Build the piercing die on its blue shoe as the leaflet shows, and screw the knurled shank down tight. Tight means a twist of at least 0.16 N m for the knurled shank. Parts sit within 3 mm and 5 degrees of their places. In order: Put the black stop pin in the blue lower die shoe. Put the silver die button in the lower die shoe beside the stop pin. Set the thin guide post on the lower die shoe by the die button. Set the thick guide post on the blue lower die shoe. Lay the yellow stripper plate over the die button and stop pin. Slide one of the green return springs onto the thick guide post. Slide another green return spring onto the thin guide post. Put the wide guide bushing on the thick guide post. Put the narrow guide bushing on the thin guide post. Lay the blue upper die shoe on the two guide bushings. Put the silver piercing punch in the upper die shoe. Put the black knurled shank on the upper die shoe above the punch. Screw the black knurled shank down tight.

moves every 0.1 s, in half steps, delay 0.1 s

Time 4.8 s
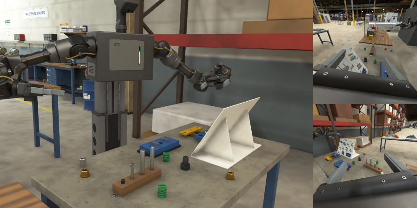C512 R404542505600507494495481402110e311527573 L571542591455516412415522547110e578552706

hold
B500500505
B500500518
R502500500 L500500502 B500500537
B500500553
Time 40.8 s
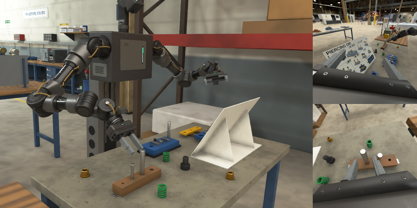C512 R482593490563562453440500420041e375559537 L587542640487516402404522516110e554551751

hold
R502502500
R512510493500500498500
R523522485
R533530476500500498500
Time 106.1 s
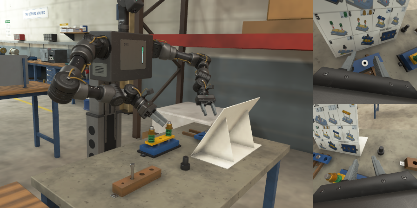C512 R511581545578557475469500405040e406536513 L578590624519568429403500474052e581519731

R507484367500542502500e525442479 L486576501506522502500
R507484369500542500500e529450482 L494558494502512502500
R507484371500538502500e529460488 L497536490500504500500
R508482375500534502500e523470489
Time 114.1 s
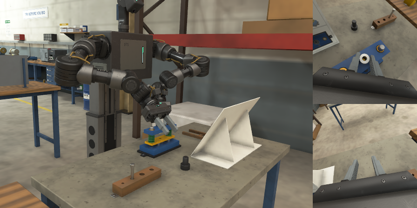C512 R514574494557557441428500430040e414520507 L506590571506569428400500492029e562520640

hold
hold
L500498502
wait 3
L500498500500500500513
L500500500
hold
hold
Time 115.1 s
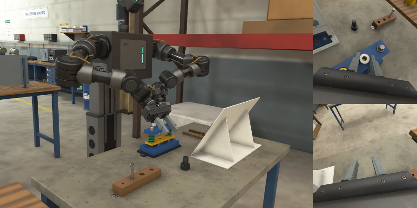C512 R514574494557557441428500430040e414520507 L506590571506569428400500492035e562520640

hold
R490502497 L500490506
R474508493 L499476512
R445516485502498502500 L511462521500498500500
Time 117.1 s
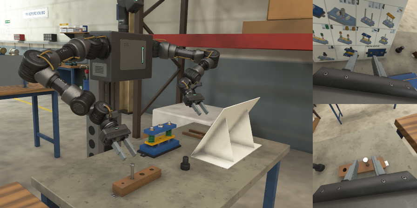C512 R476594478559561446433500426040e379518513 L563580596545558432417501445042e585510681

hold
hold
R506508498
R512518491
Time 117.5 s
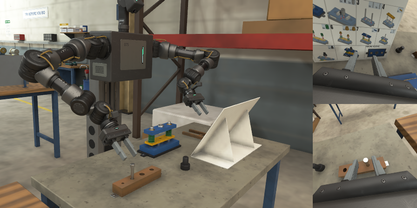C512 R476594478559561446433500426040e379518513 L563580597545558432417500445042e585510681

R515526487502498500500
R515526487502498500488
R511520489
R510512495
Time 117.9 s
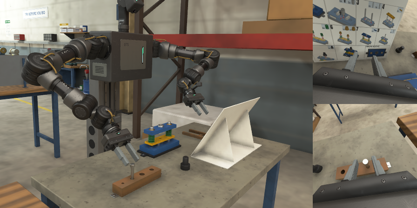C512 R479599476559561448433501425040e382520512 L563580596545558432416500445042e585510681

R504506496
hold
R500500500
R500500502500500500480
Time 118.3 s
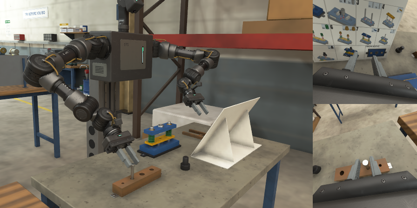C512 R480600475559561447433501425028e384522512 L563580596545558432416500445042e585510681

hold
hold
hold
R500496500
R500482500
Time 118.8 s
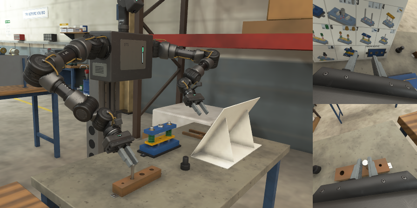C512 R480600475559561447433501425017e384522512 L563580596545558432416500445042e585510681

R500464500
R500444500
R500434504
R505422522500492500500
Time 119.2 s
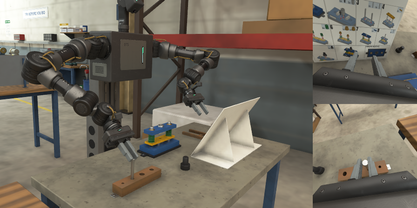C512 R480593475559561447433500425017e382519512 L563580596545558432416500445042e585510681

R512416541500484500500
R522418569500476500500
R531428591500470500500
R534444608500464500500
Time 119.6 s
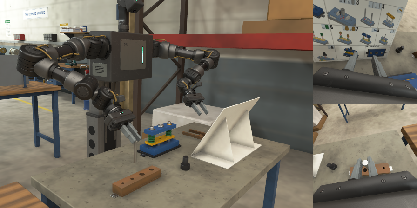C512 R482578484564561454442500419017e377512512 L563580596545558432416501445042e585510681

R538456616500458498500
R536466616500456498500e504488498
R534472612500456498500
R534478610500458500500
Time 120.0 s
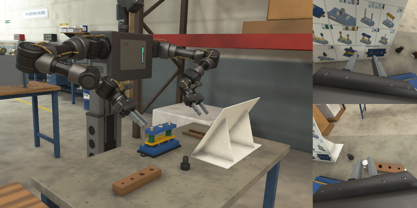C512 R489570505574560472464500407017e376510512 L563580596545558432416500445042e585510681

R532482611500458500500
R532484611500458500500
R530484609502458500500
R530484611502456500500
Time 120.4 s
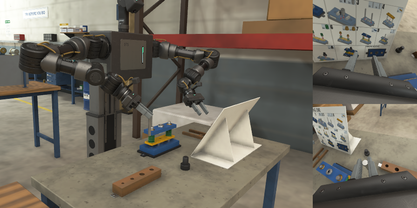C512 R495567526579560493491500400017e380510511 L563580596545558432416500445042e585510681

R530484613500458500500
R532484617500458500500e563506483
R532482622500458500500e575506482
R532482622500462500500e585508484
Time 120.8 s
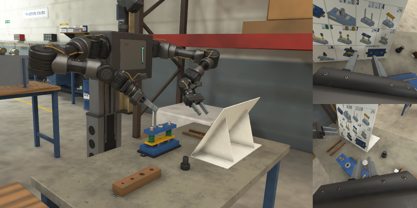C512 R501564547578560515518500402017e389512508 L563580596545558432416501445042e585510681

R530488621500466500500e591516487
R528498607500474500500e590518491
R522512585500480500500e574522496
R513522549
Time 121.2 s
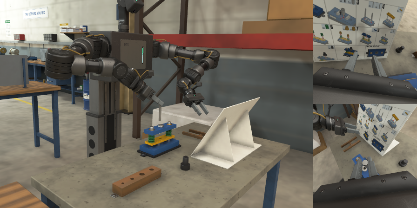C512 R506562567574560529537500407017e406514506 L563580597545558432416501445042e585510681

R503526522
R498518504
R498508500
R500502500
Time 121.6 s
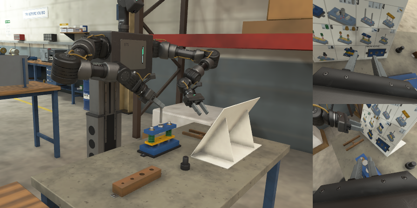C512 R507566573573560532541500409017e411518506 L563580596545558432416500445042e585510681

hold
hold
hold
hold
R500502500
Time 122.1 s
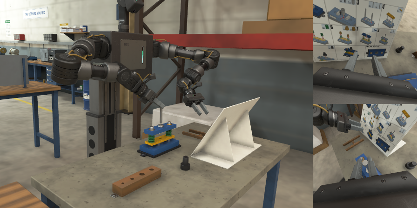C512 R507567573573560532541500409017e411519506 L563580597545558432416500445042e585510681

R502506500
R504510502
R502512502
R500512500
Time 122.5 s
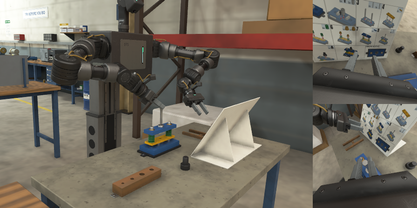C512 R508568573573560532541500409017e411519507 L563580597545558432416500445042e585510681

R498512500
R500510500
R500512500500500500500
R500512500
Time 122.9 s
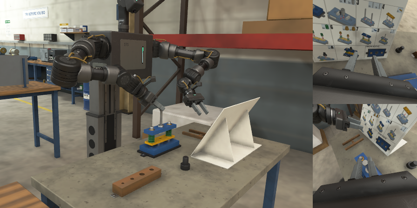C512 R508570573573560532541500409017e411521507 L563580597545558432416500445042e585510681

R500512500
R500512500
R500512500
R500512500
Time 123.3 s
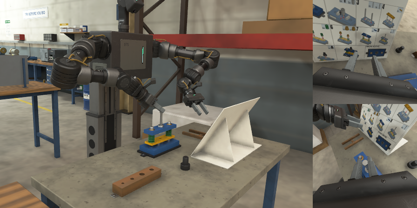C512 R508572573573560533541500409017e410523508 L563580596545558432416500445042e585510681

R500512500
R500512500
R500512500
R500512500
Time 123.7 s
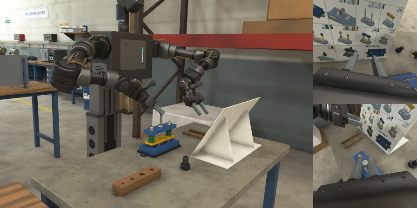C512 R508575573573560533541500409017e410525508 L563580596545558432416500445042e585510681

R500512500
R500512500
R500512500
R500514500
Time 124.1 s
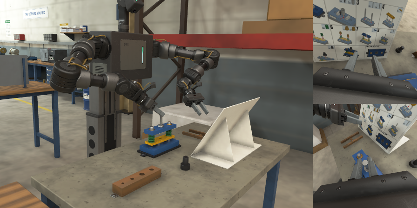C512 R508577573573560533541500409017e410526509 L563580596545558432416500445042e585510681

R500514500
R500512500
R500510500
R500512500
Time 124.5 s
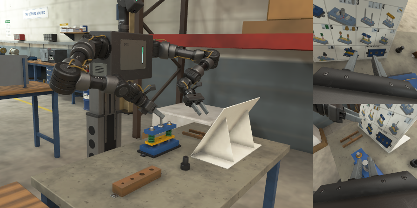C512 R508580573573560533541500409017e409528509 L563580596545558432416500445042e585510681

R500514500
R500512500
R500512500
R500512500
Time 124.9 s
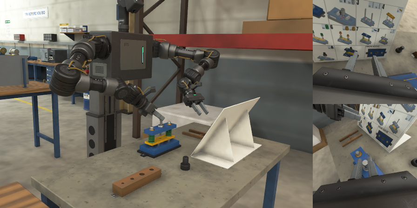C512 R508582573573561533541500409017e409530510 L563580596545558432416500445042e585510681

R500512500
R500512500
R500512500
R500512500
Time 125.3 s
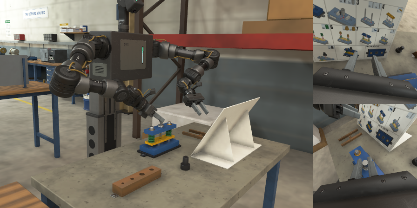C512 R508585573573560533541500409017e408531510 L563580597545558432416500445042e585510681

R500512500
R500512500
R500514500
R500512500
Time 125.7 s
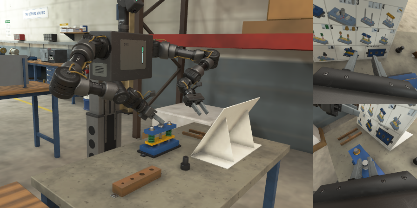C512 R508587573573560533541500409017e408533511 L563580597545558432416500445042e585510681

hold
hold
hold
R500500500500500500500
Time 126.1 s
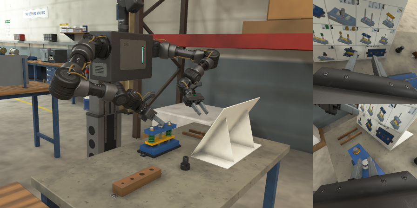C512 R508588573573560533541500409017e408534511 L563580597545558432416500445042e585510681

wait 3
R500500500500500500513
L500500500
hold
hold
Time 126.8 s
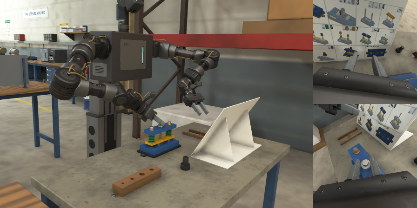C512 R508588573573560533541500409030e408534511 L563580596545558432416500445042e585510681

hold
R494488498
R490474495500500500534
R491462480498498504500
R500460464496496508500
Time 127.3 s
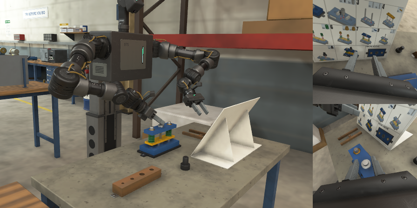C512 R507586573573560533541501409044e407532511 L563580596545558432416500445042e585510681

R519472443493490514500
R536490424487484523500
R544504420483480529500
R544508422482478533500
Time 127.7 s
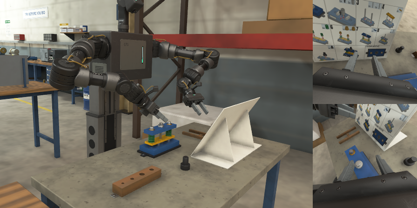C512 R509581563566567534546500411064e411523507 L563580597545558432416501445042e585510681

R538510430482478533500
R537510432480478531500
R533510434478478531500e603450511
R533512434475478529500e601446517
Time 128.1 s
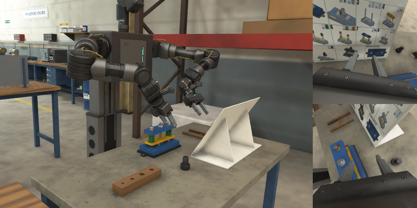C512 R517583549546582533558501419064e428514507 L563580596545558432417501445042e585510681

R533514434475478527500
R535518434473478527500
R535522434473478525500
R535528432471480526500
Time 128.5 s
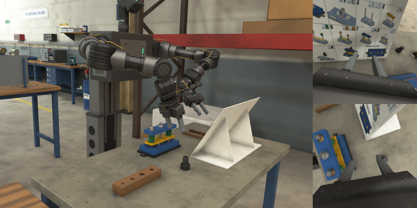C512 R523585537525594525569501428064e447505511 L563580597545558432416501445042e585510681

R533544432471480524500
R533558434471478524500
R525572449473480519500
R518578461477484515500
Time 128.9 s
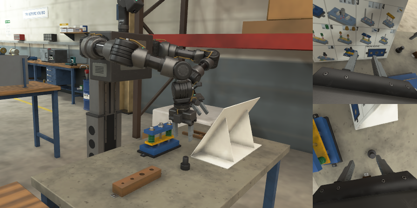C512 R529591526509599512577501437064e467502522 L563580597545558432417501445042e585510681

R509568478484490509500
R503550490
R500530496
hold
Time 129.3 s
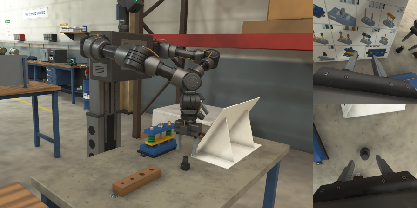C512 R532604519499600501583501444064e478509531 L564580597545558432417500445042e585510681

R500506500
hold
hold
hold
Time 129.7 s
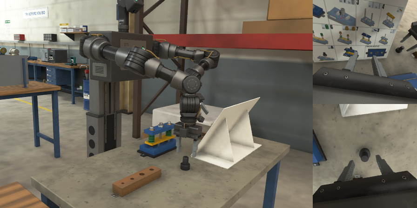C512 R532606519500600500583500444064e479511532 L563580596545558432416500445042e585510681

hold
R498512498
R498526498
R498548500
R500560500500500498500
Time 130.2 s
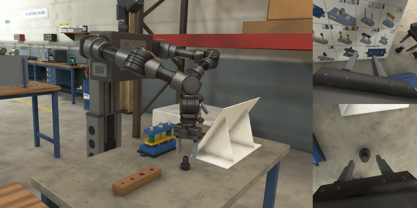C512 R532609518499600500583500444064e479512532 L563580597545558432416500445042e585510681

R498560502
R500548500500500498488
R500530500
R500518500
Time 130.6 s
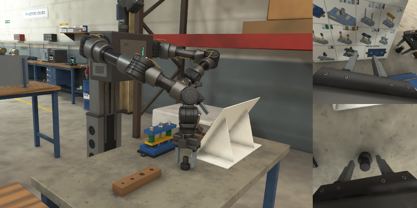C512 R532619518500600500583500444062e480520536 L563580596545558432416500445042e585510681

R500508500
R500504500
hold
R500498500500500500478
